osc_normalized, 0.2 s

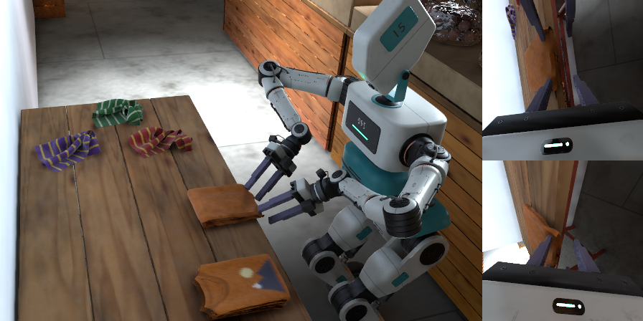R 477 -51 797, 75 34 -57, -61 0 -80, 56. L 476 75 798, 75 -34 -57, -61 0 -79, 56. Base. Camera 1045 1348 1864, -29 -79 -53, -95 31 6

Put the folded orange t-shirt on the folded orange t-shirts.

[0.030, -0.012, 0.004, 0.002, -0.021, -0.005, 0.12, 0.019, 0.006, -0.002, -0.004, -0.009, -0.001, 0.13, 0.000, 0.000, 0.000]
